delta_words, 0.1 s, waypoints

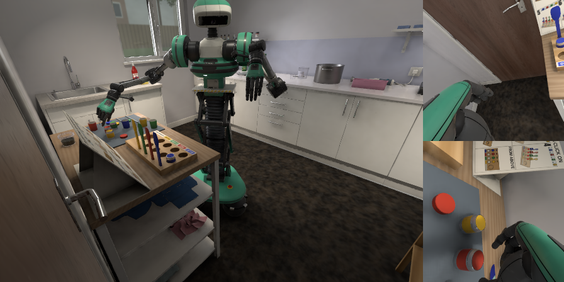R -655 408 1072, -44 90 -1, 4 0 -100, 35, tips 15 12 124, 16 80 125, 6 44 74, -10 41 66, -21 39 59. L 171 219 880, 0 100 0, 23 0 97, 96, tips 15 12 123, 21 -106 124, 4 -106 125, -13 -107 122, -28 -104 102. Base. Camera 1347, -1 46 89, 100 3 0

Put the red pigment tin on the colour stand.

R right 1 down 25 tipaway 0 close 1t500500500i500500500m500500499r500500499l501500499 L right 0 tipaway 0 B500500500
